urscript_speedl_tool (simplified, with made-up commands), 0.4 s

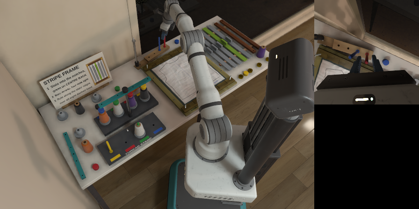R 6 1087 1285, -19 98 9, 42 0 91, 32. Base. Camera 1998, -3 82 57, 100 4 0

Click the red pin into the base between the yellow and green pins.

speedl(in_tool([-0.002, 0.000, 0.014, 0.00, 0.00, 0.00]), a=5)
rq_move(181)
set_base([0.000, 0.000, 0.000])
